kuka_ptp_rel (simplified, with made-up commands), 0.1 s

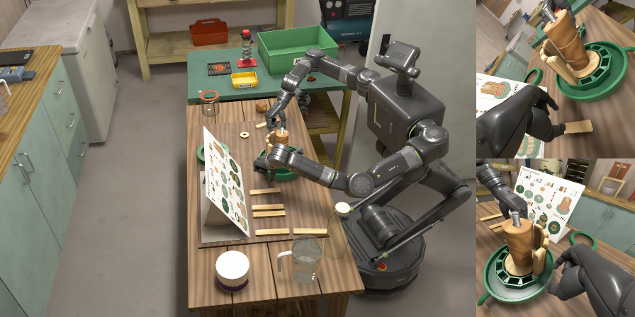R joints 89 73 -75 121 78 -54 56, 486 -223 127, -2 42 -91, 100 6 1, 16, tips 15 25 125, 16 70 126, 6 43 74, -10 40 66, -21 39 60. L joints 80 7 -45 56 75 -84 -47, 619 -9 89, 4 0 -100, -11 99 0, 17, tips 16 -25 125, 16 -69 126, 6 -44 74, -10 -40 66, -21 -39 59. Torso joints 195. Base. Camera 1087 1158 1286, -22 -72 -66, -95 32 -4

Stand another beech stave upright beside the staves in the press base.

R: GRIP(16.3)
L: PTP_REL {A1 -1.06, A2 1.09, A3 -0.07, A4 2.51, A5 -0.58, A6 1.30, A7 -2.69}
L: GRIP(16.6)
